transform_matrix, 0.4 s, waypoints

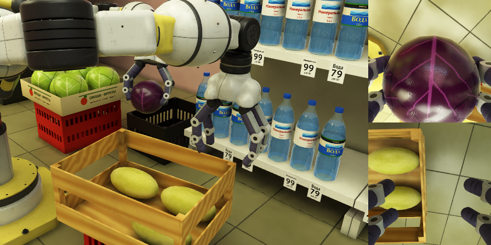R 800 -550 501, 0 0 -100, 70 -72 0, 120, tips 29 -73 234, 29 73 234, -29 72 235, -29 -73 235. L 660 73 447, -18 -26 -95, 91 -41 -6, 128, tips 30 79 235, 29 -74 235, -29 -73 235, -29 78 235. Camera 419 -1418 991, 25 88 -40, 97 -26 3
right matrix: 0.719 0.695 0.003 0.800 0.695 -0.719 0.000 -0.550 0.002 0.002 -1.000 0.501; gripper: 0.120; thumb: 0.029 -0.073 0.234; index: 0.029 0.073 0.234; middle: -0.029 0.072 0.235; ring: -0.029 -0.073 0.235
left matrix: 0.370 0.911 -0.183 0.660 0.876 -0.407 -0.258 0.073 -0.309 -0.065 -0.949 0.447; gripper: 0.128; thumb: 0.030 0.079 0.235; index: 0.029 -0.074 0.235; middle: -0.029 -0.073 0.235; ring: -0.029 0.078 0.235

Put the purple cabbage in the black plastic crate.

right matrix: 0.719 0.695 0.000 0.799 0.695 -0.719 -0.001 -0.550 -0.001 0.000 -1.000 0.501
left matrix: 0.247 0.960 -0.134 0.711 0.939 -0.271 -0.211 0.212 -0.239 -0.074 -0.968 0.420; gripper: 0.113; thumb: 0.030 0.065 0.235; index: 0.029 -0.052 0.234; middle: -0.029 -0.050 0.233; ring: -0.029 0.049 0.233
